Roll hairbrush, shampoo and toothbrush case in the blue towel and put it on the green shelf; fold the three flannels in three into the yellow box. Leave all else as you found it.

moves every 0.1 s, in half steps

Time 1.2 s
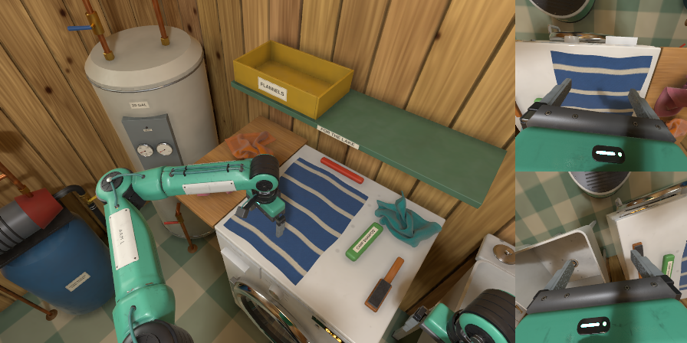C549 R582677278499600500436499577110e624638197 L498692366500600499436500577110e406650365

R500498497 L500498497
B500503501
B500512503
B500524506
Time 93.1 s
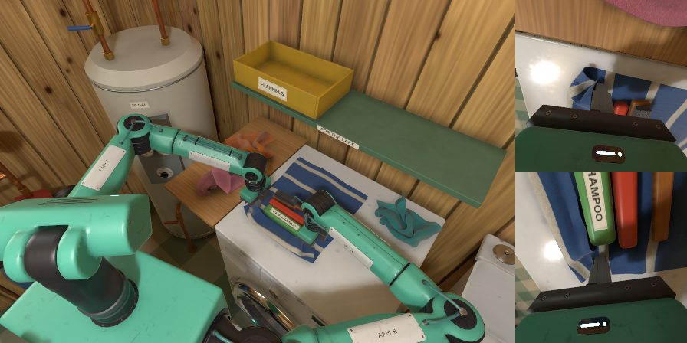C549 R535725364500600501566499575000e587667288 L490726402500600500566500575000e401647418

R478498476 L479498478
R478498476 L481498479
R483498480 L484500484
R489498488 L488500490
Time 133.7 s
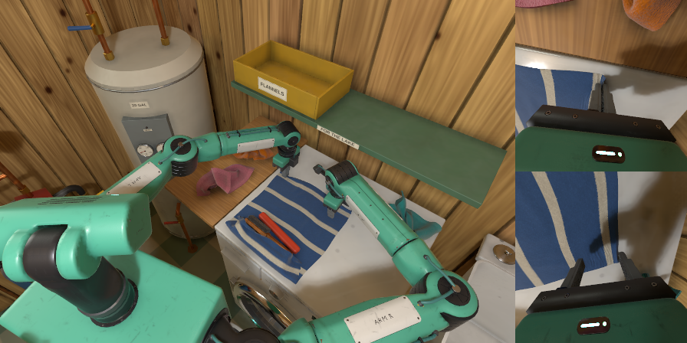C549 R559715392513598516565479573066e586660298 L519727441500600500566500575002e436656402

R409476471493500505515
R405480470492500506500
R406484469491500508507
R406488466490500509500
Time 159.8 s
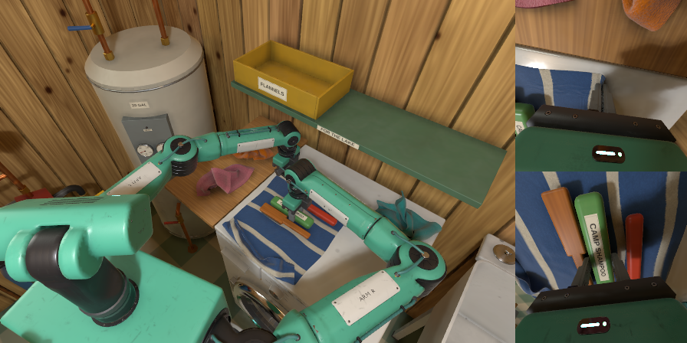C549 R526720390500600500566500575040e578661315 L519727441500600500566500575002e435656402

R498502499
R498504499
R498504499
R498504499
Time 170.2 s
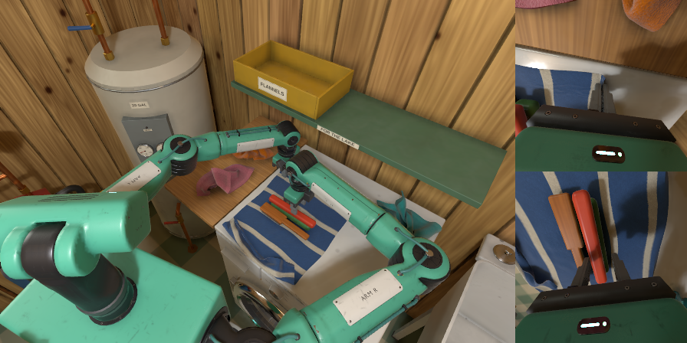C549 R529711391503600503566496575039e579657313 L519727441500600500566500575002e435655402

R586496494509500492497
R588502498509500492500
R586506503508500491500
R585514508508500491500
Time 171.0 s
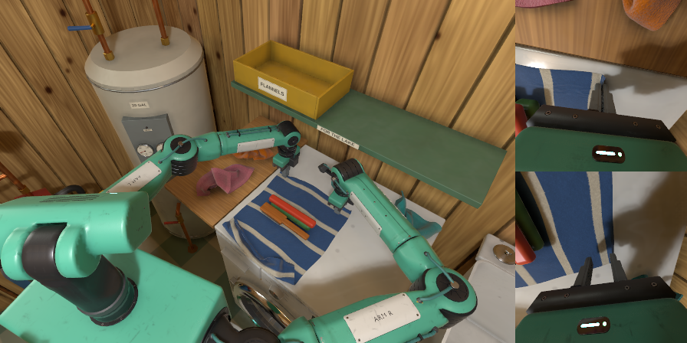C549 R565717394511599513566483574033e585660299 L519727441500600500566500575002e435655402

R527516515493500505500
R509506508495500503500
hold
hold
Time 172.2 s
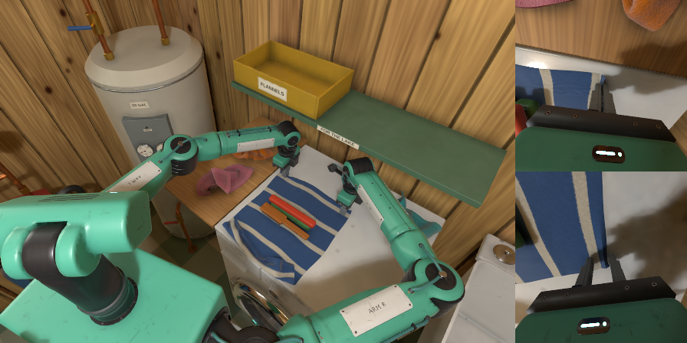C549 R571725396501600501566499575030e583662304 L519727441500600500566500575002e435655402

hold
hold
R498498499
R498498499501500498497
hold
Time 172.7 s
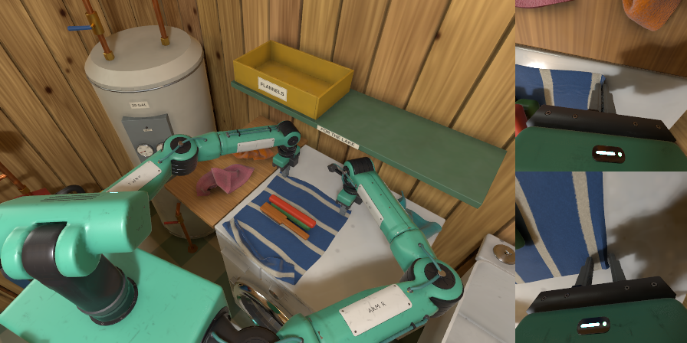C549 R571725396500600501566500575029e583662305 L519727441500600500566500575002e435655402

hold
hold
R497500497
R497502497
R498504499
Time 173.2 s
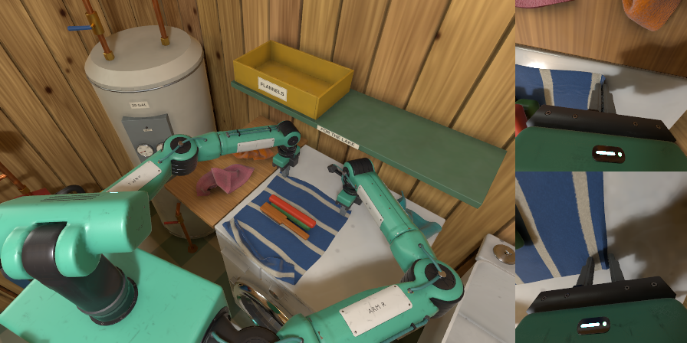C549 R571726396500600501566499575027e583662304 L519727441500600500566500575002e435655402

R497504500
hold
R498504499500500500496
R497504497
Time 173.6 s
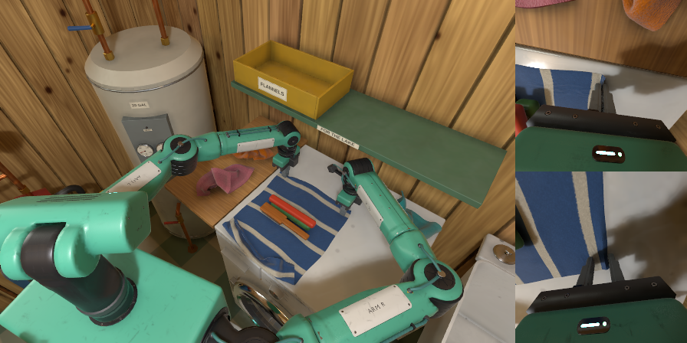C549 R571726396500600501566500575024e583662305 L519727441500600500566500575002e435655402

R495504496500500500495
R494504495
R494504495500500500495
R494504495
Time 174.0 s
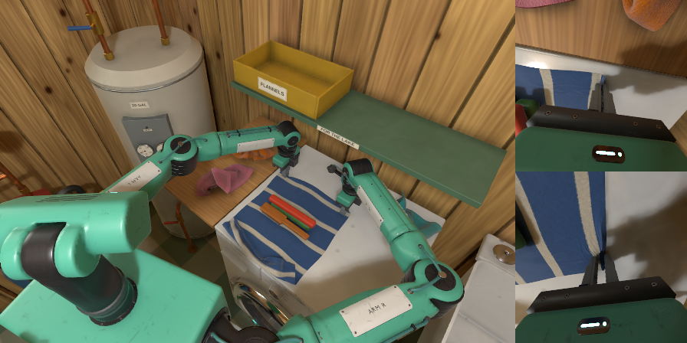C549 R570726396500600501566499575014e583662304 L519727441500600500566500575002e435655402

R497504495498500499496
R495504493
R494504495500500500497
R494504495
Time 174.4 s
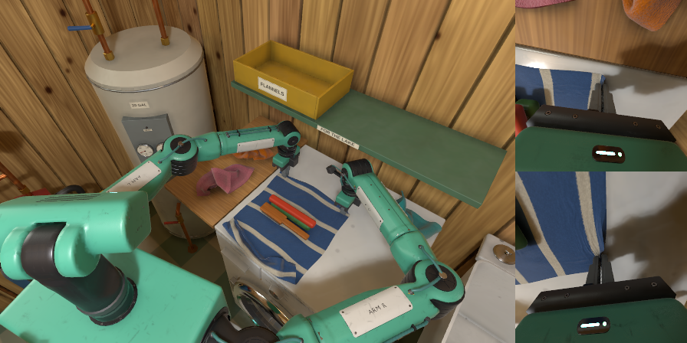C549 R570726395500600501566499575004e583662304 L519727441500600500566500575002e435655402

R494504495500500500495
R495504493
hold
R495504496
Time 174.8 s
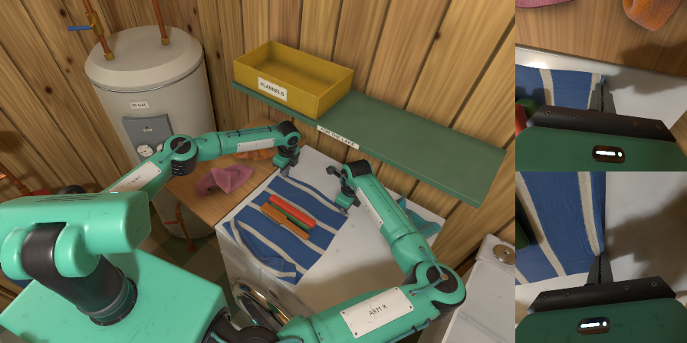C549 R569726395500600501566499575002e583662303 L519727441500600500566500575002e435655402

hold
hold
hold
R500502500501500498500 L499496502503500497500
R503500503505500494500 L500492503507500495500
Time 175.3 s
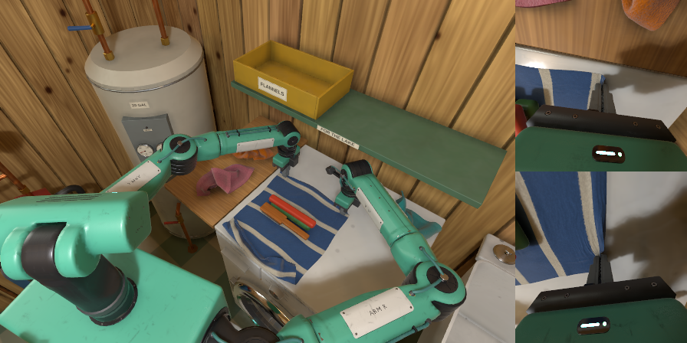C549 R569726395501600502566498575002e583662303 L520727441501600501566498575002e435655402

R505496507508500491500 L502490507510500491500
R508492509510500491500 L505490509512500489500
R509490510512500489500 L507490511512500489500
R509490510512500489500 L508490509512500489500
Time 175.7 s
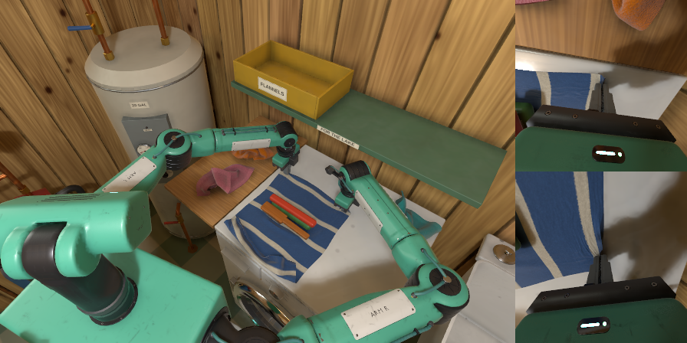C549 R571725397508599510566487574002e584662301 L521725443509599510566487574002e431652405

R510494513512500489500 L509492510513500487500
R510494513513500487500 L510494513513500487500
R510496513513500487500 L508496515512500489500
R511496515512500489500 L510496513512500489500
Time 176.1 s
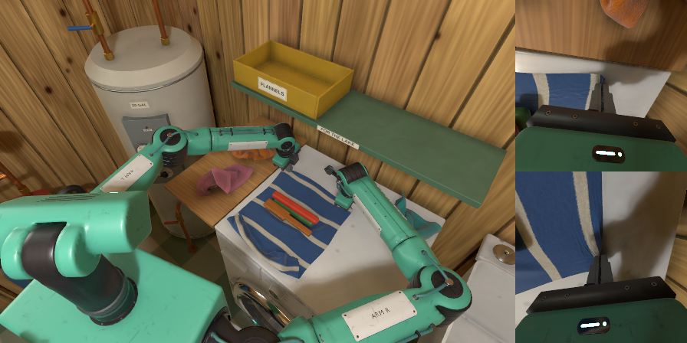C549 R574724400517597519564475573002e584662300 L524724446517597519564475572002e428651407

R513496516512500489500 L513496516513500487500
R513496516512500489500 L513496516513500487500
R513496516513500487500 L513496516512500489500
R514496517513500487500 L514496517513500490500e505500494
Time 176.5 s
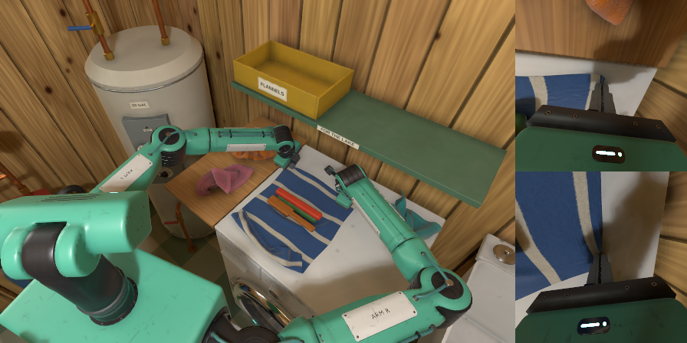C549 R577724404525593527562463570002e585662300 L528724450525593527562463570002e427651407

R516496518512500489500 L514496517515500489500e508502496
R516496518512500489500 L516496518513500487500e508506496
R517496520513498487500 L516496521513500487500
R516496518512498489500 L515496520512500489500
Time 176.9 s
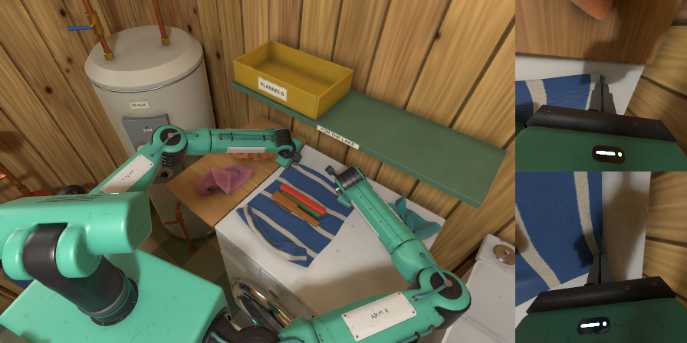C549 R581723408531589534558454567002e585663300 L531724454531588536558453566002e427650407

R511498515509500492500 L511496515509500492500
R507498511508502494500 L508498509506500492500
R503496505
hold
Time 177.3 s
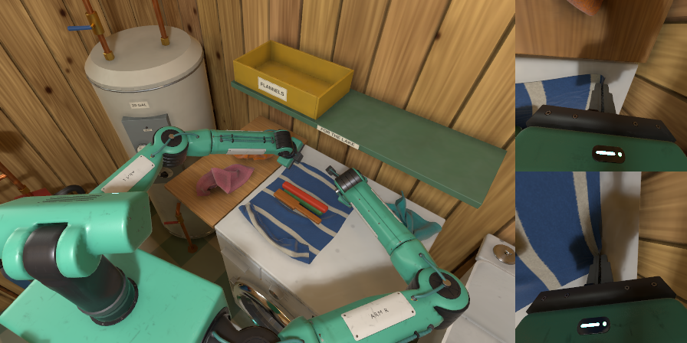C549 R583723411535585539556448564002e584664300 L533724457536585540556447563002e428651407

hold
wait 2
R495486496503500497500 L494488498503500500500
R491474495505500497500 L491476495505500497500
R488464493508500494500 L485466493507500495500
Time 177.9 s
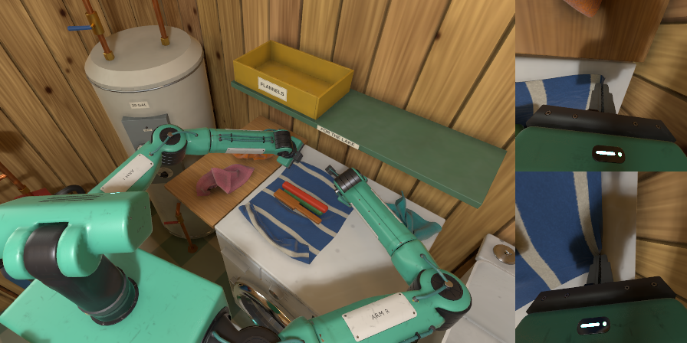C549 R583721410536584540556446563002e585663299 L533722456536584541556445562002e426649408

R485460490509498492500 L481462489506500492500
R482458487509498492500 L482460485506500492500e477462509
R482460485508500494500 L482462485508500494500
R483462483505500494500 L483462483507498495500
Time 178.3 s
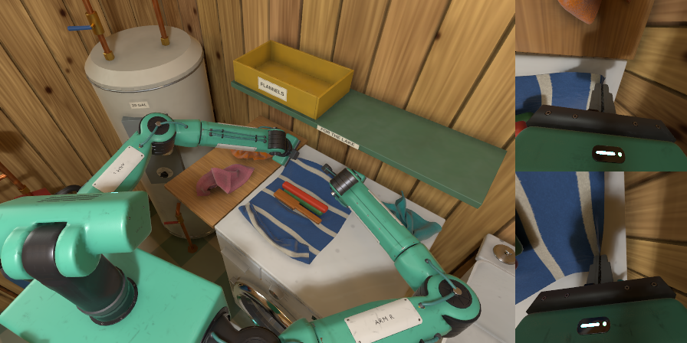C549 R579712407540579546552439559002e586661295 L529714454540579546553439559002e420640410

R481462482505500494500 L481464482504500495500
R481462479507500495500e504484485 L479464478504500495500
R478466476505500497500 L477464478505500497500
R475470474504500495500 L475468474505500497500
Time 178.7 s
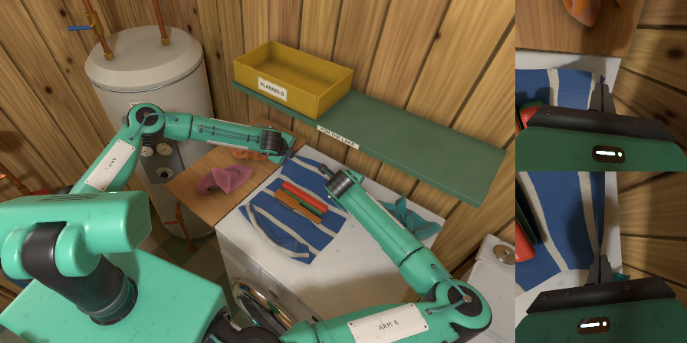C549 R575705403543576549550435557002e587658291 L526706449542576549551435557002e414632411

R475472474504500495500 L473474473504500495500
R473478473504500495500 L473478473504500495500
R472482471 L472482471504500495500
R472484469503502497500 L472484469e479478501
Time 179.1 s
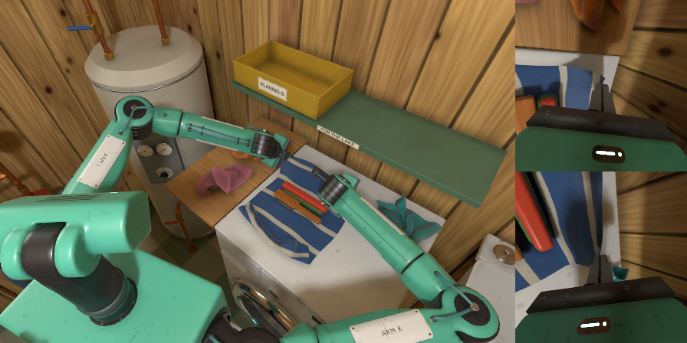C549 R570700397545573551548432555002e588657287 L520701443545573551549432555002e408627412

R470486467503502497500 L469486469503500497500
R470488467504500498500 L470488467504500498500
R470490467505500497500 L470492467504500498500
R470498467 L470498467503500497500
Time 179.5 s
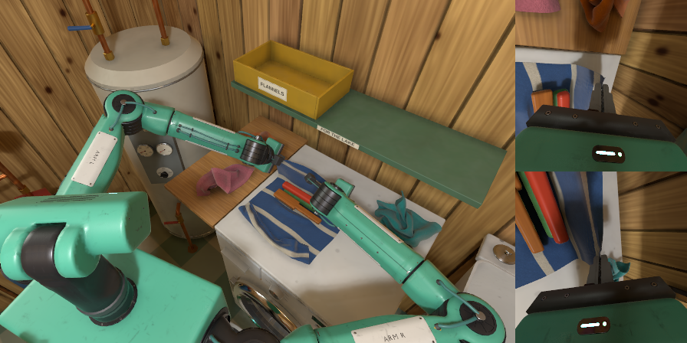C549 R564698390547571553547429553002e589657284 L514699436546571553547430553002e403623413

R469504469503500497500 L470502467503500497500
R470510470 L470510470503500497500
R473514470503500497500 L472516471503500497500e489504504
R475520474e500506497 L473522473
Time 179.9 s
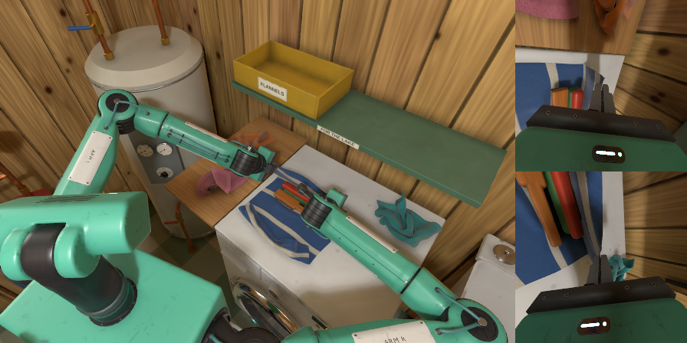C549 R558700383548569554546428552002e589658281 L508702430548569554546428552002e398623414

R475526474501500498500e499504502 L475524474501500498500
R478530476e500514497 L477530478
R481532479e500518497 L480534481500500500500
R484536484 L484536484499500502500
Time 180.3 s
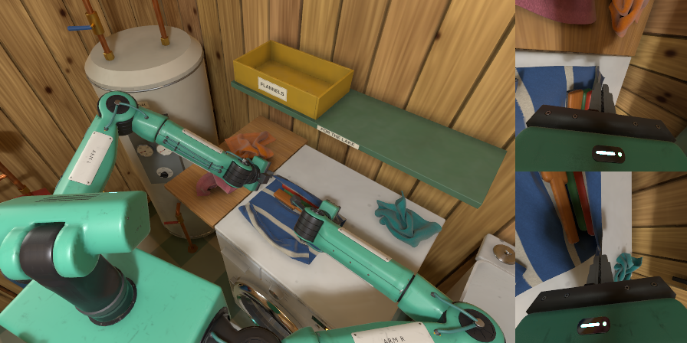C549 R554707378548568555545427551002e589661280 L504708425548569554546428552002e397626415

R487538487499500502500 L487538487
R489528491 L491528492
R492518494 L492518494
L495508496
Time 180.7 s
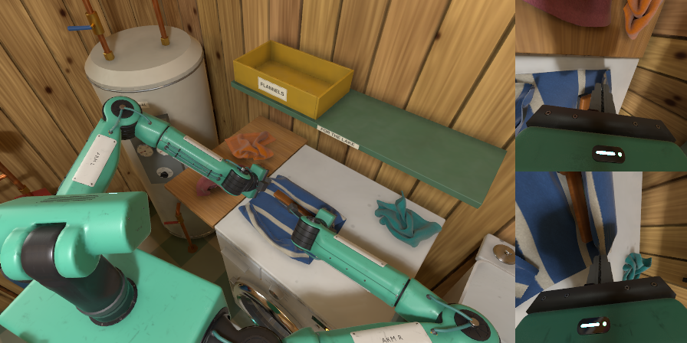C549 R552714376547569554546428552002e589664281 L502715423547570554546428552002e397631416

hold
R498498499
hold
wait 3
L499498502
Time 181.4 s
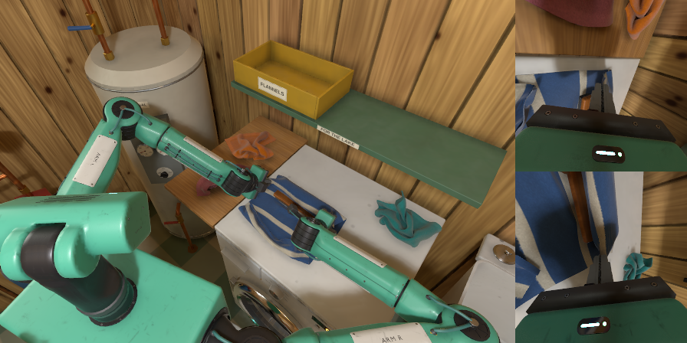C549 R552714376547569554546428552002e589664280 L502715423547570554546428552002e398631416

hold
hold
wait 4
R494500498498500499500 L495500496499500502500
R494504495497500500500 L492504494
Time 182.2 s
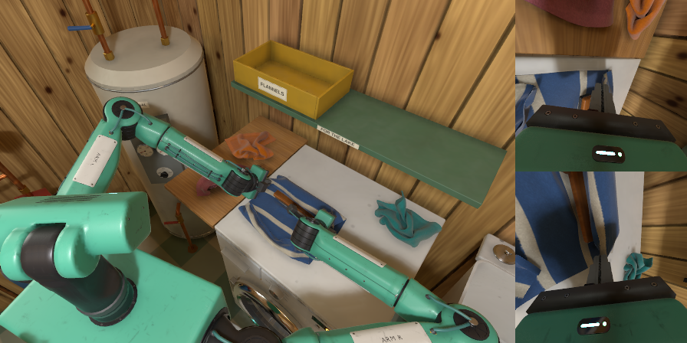C549 R552715376548570554546428553002e589664281 L502716423547570553547429552002e398631416

R491508492497500503500 L489508491499500502500
R489508491497500503500 L489512488496500502500
R491506492 L491508490
R494504495497500500500 L492504494
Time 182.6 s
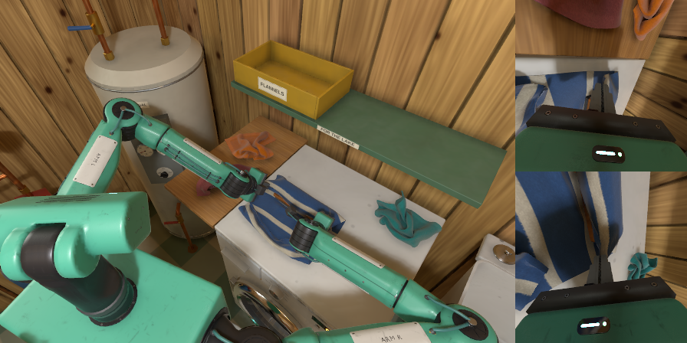C549 R550717375546571553547430554002e589665281 L501718421546572552547430554002e397632416

hold
R496498499
hold
hold
R498496499500500500526 L497498500500500500526
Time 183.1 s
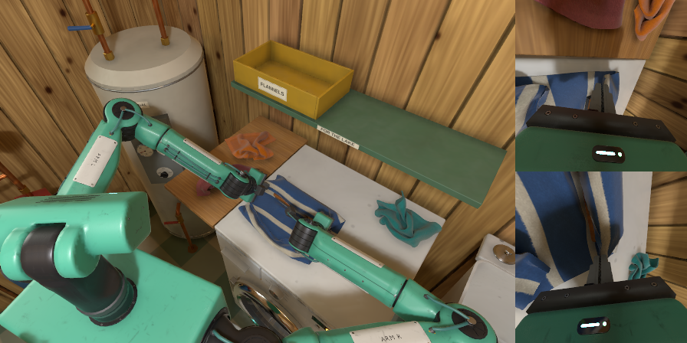C549 R550717374546572552547431554004e589665281 L500718421546572552547430554002e397632417

hold
hold
hold
hold
hold
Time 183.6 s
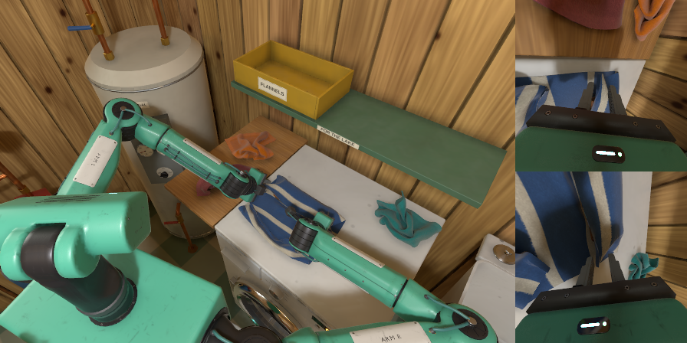C549 R550717374546572552547431554028e589664281 L500718421546572552548431554028e397632417

R497498497 L495498496499500502500
R489492491496500505500 L489490488495500506500
R481486482490500509500 L481482479490500509500
R478484476486502514500 L476482475486500514500e496466492
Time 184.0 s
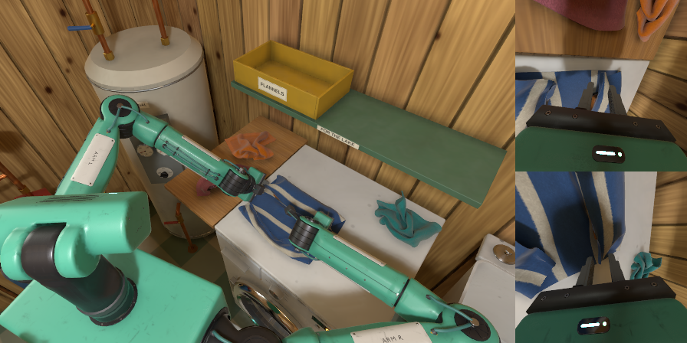C549 R548715372542577548551436558028e589663281 L498716418542577548551436558028e396629416

R476486475483502517500 L476486475482500516500e501466490
R480492481480500517500 L479492478480500517500
R483498483479500519500 L481496482479500519500
R483498486479500519500 L484498484479500519500
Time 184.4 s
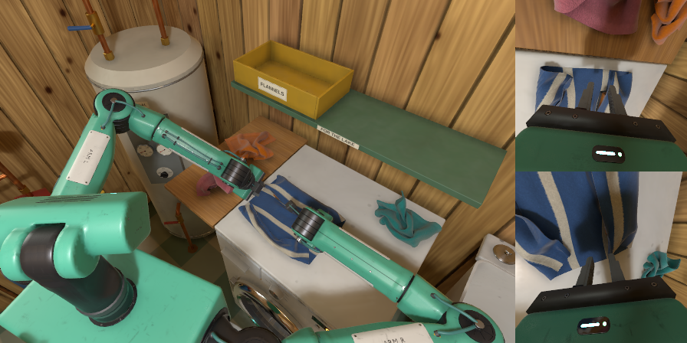C549 R544714368531588536559453566028e589661281 L494715413531588535559453566028e396623414

R485496487480500517500 L486498486479500519500
R486498488480500517500 L486498488479500519500
R489498491480500517500e498490512 L488500490480500517500
R489498494479500519500e497490516 L491500492480500517500
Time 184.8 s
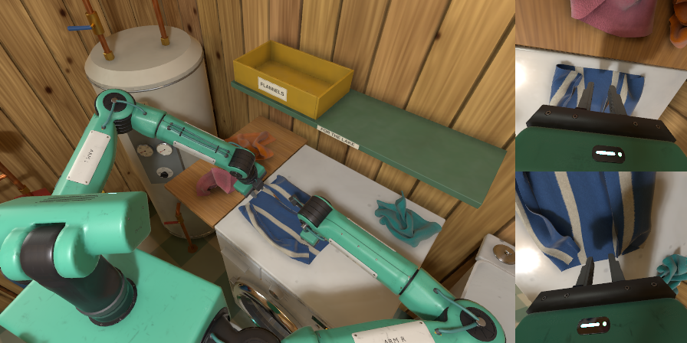C549 R541714366518596521564472572028e589659282 L492715411518596521564473572028e397623414

R490498497480500517500e498494514 L494498495480500517500
R493498496484500513500 L497498495486500514500
R496498499491500508500 L498498496491500508500
R496498499495500503500 L497498497495500503500
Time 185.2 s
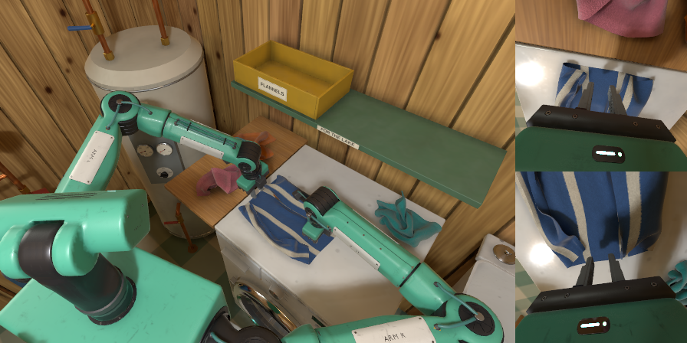C549 R541714365510599511566485574028e589658284 L492715410509599511566486574028e400625414

hold
R498498499500500500500
R498498499
R497498500500500500494 L497500500500500500494
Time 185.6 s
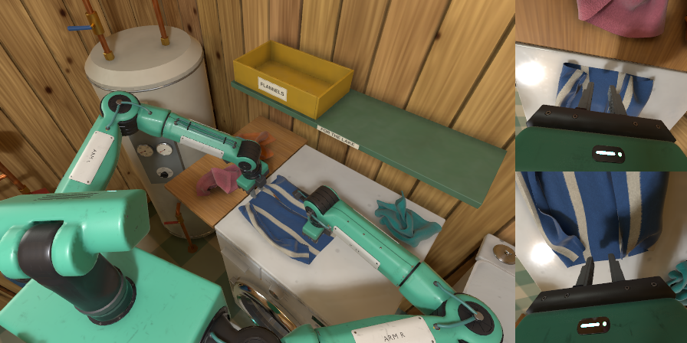C549 R540714365509599511566486574028e589658284 L491715410509599510566486574026e400625415

R493504502499500502500 L497506500497500503500
R489510507495500503488 L497512497496498505490
R485516511492500506500 L498518496495500506500
R483520514491500508487 L498522496491500508488
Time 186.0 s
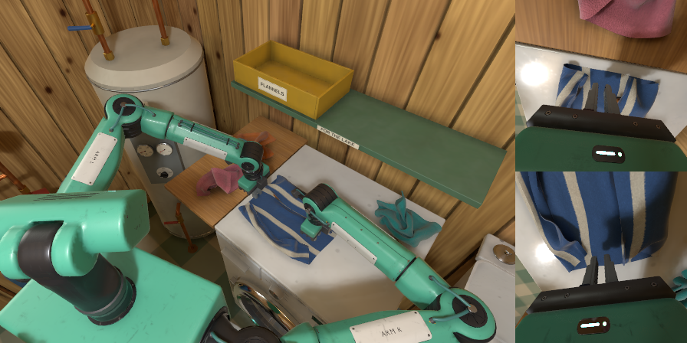C549 R538717367506600506566491575002e588659288 L491718410505600506566492575002e401628415

R481524513490500509500 L497524495490500509500
R483524512491500508500 L495524493491500508500
R481522507495500506500 L494524492493500505500
R479522503497500503500 L492524491
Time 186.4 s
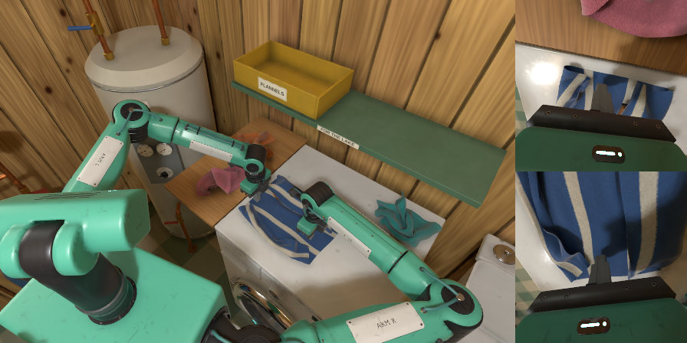C549 R535723370500600501566500575000e586662293 L491724409500600500566500575000e404633415

R484516500 L492518491
R490510499 L494512492e506506499
Le507500498
R496500499 L498500499500500500500
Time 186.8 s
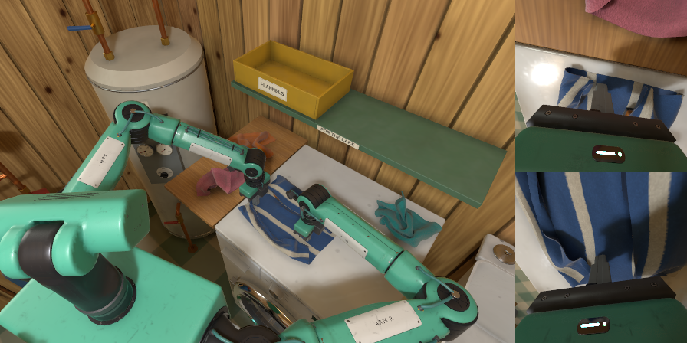C549 R533725370500600500566500575000e586664294 L490727408500600500566500575000e404634415

hold
hold
R492498491 L491498492
R486498483 L484496484
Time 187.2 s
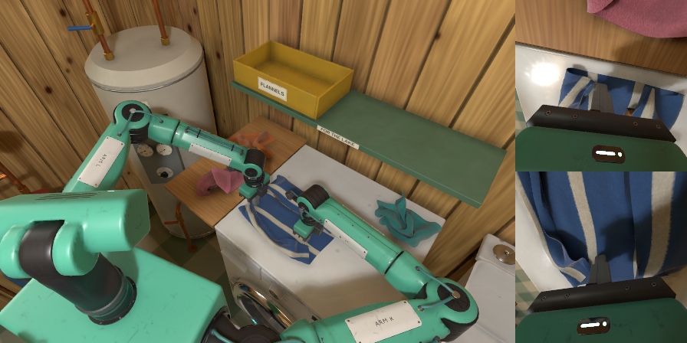C549 R532725369500600500567500575000e586664294 L489727407500600500566500575000e404634415

R479498475 L479496478
R476498472 L475498474
R477498471 L472498474
R477498471 L473498473
